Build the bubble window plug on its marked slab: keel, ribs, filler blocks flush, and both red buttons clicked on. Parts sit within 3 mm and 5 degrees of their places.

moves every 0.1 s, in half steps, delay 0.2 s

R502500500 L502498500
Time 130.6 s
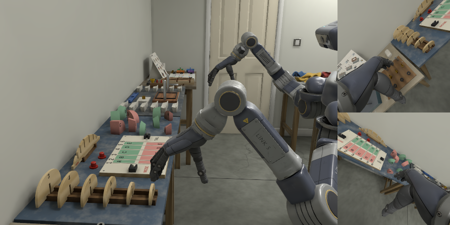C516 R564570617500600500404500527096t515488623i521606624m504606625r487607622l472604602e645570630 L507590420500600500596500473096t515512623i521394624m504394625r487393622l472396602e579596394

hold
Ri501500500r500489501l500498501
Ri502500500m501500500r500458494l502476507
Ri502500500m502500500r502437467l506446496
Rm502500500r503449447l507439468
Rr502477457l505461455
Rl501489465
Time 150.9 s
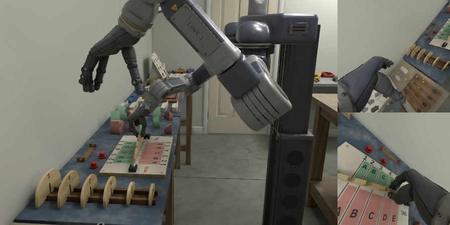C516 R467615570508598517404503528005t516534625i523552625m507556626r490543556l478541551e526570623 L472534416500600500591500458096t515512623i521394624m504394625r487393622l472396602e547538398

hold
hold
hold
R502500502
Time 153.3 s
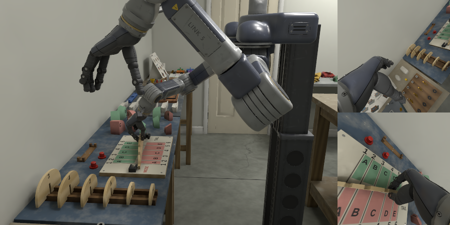C516 R466621570521595522407513535005t515534624i524551625m508557626r490543556l478541551e521570617 L472534416500600500591500458096t515512623i521394624m504394625r487393622l472396602e547538398

R504492501
R504480501
R502472502
R502472500
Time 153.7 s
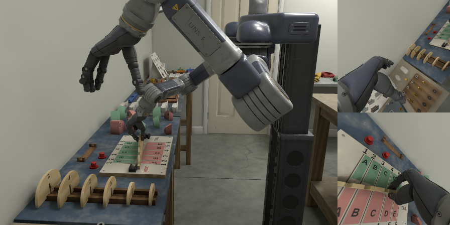C516 R467620570521595522407513535005t515533624i524551625m508557626r490543556l478541551e521570618 L472534416500600500591500458096t515512623i521394624m504394625r487393622l472396602e547538398

R504482501
hold
R502498502t508520492i499497498m497486493
hold
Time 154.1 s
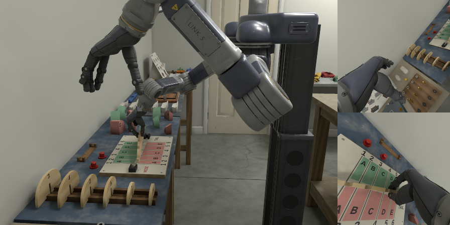C516 R467616570521595522407513535005t515534624i524551625m508557626r490543556l478541551e520569618 L472534416500600500591500458096t515512623i521394624m504394625r487393622l472396602e547538398

Rt508520493m497487494
R502498502502504500500
R502500502504508499500
R502500502506514499500i499498500m500488495
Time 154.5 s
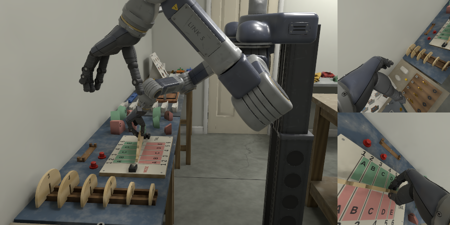C516 R466616570521595522407512535006t515533624i524551625m505557626r490543556l478541551e520569617 L472534416500600500591500458096t515512623i521394624m504394625r487393622l472396602e547538398

R504500501508518499500
R504502501506514499500
R504504501504510499500m499486493
R504510501e493498495
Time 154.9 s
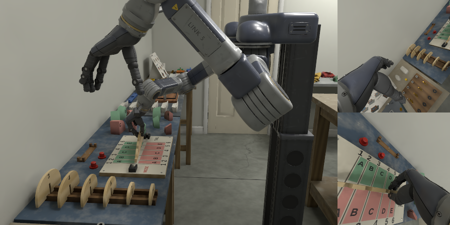C516 R466616570523594525411511544007t515533625i523552625m507559627r490543556l478541551e517569614 L472534416500600500591500458096t515512623i521394624m504394625r487393622l472396602e547538398

R502518502
R503518504
R504516501
R504514501
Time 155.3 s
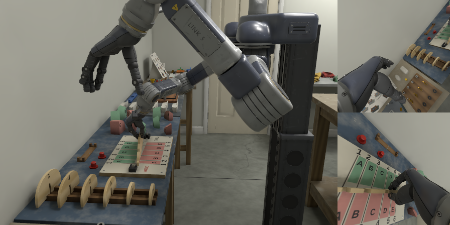C516 R466619570524594525412510546007t515533624i523552625m508559627r490543556l478541551e517569613 L472534416500600500591500458096t515512623i521394624m504394625r487393622l472396602e547538398

R504516501
hold
hold
hold
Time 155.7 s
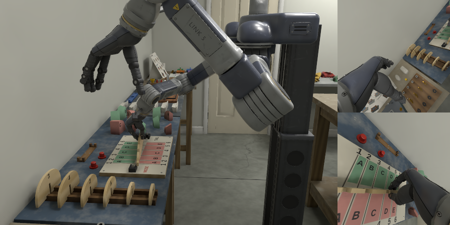C516 R466620570523594525412510546007t514533624i523551625m508559626r490543556l478541551e517570613 L472534416500600500591500458096t515512623i521394624m504394625r487393622l472396602e547538398

hold
R504500501
R504488501i500499499m498485493
R503478504
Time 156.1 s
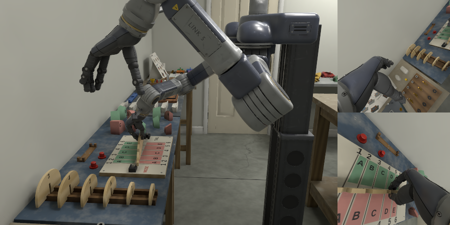C516 R466620570524594525412510546007t514533624i523552625m508559626r490543556l478541551e517570613 L472534416500600500591500458096t515512623i521394624m504394625r487393622l472396602e547538398

R503472504
R506480501
hold
hold
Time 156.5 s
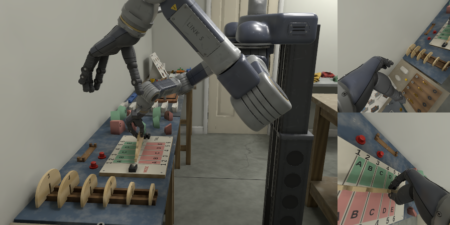C516 R467616570524594525412510546007t515534624i524553625m509559627r490543556l478541551e517569614 L472534416500600500591500458096t515512623i521394624m504394625r487393622l472396602e547538398

hold
R500494502t508517494
R502486502t507515495m497486493
R504478501t506514496i499498500m497486494
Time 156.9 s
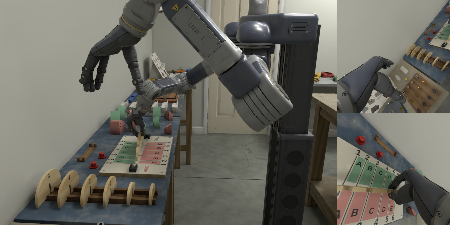C516 R467616570524594525412510546007t515534624i524553625m509559627r490543556l478541551e517568614 L472534416500600500591500458096t515512623i521394624m504394625r487393622l472396602e547538398

R504474501t506512496m497487494
R503480504501508496500i500499500m497488495
R503490504501512494500t500509497i499493497m499494497
R503496504499512494500t495508498m500499500e491494493
